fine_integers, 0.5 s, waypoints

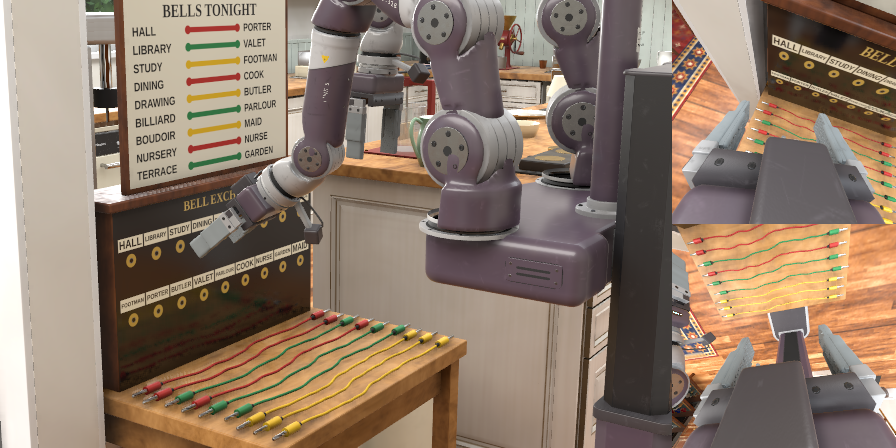R 361 -50 388, 4 4 -100, 0 -100 -4, 94. L 490 190 265, 75 14 -65, 18 -98 0, 94. Base. Camera -532 1380 646, 55 -81 -22, -83 -56 1
36107,-4989,38832,-31010,20,-644,9400,48958,19047,26458,-27730,-2510,-12818,9400,0,0,0

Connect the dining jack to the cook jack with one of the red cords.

44439,-6594,31832,-29302,836,-5699,9400,49012,18940,26520,-27737,-2448,-12829,9400,24,27,-4
